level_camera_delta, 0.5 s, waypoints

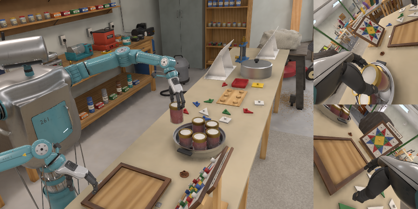R -339 684 715, 0 100 0, 99 0 -16, 79, tips 15 0 124, 24 94 125, 7 94 125. L 56 576 1165, 0 100 -1, -43 0 90, 66, tips 16 -5 124, 24 -86 125, 7 -86 125. Base. Camera 818, -4 44 90, 100 8 0

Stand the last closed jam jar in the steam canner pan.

R500500500500500500501i500500500m500500500 L548506532500460499485t503463495i499517499m499517497 B500500500
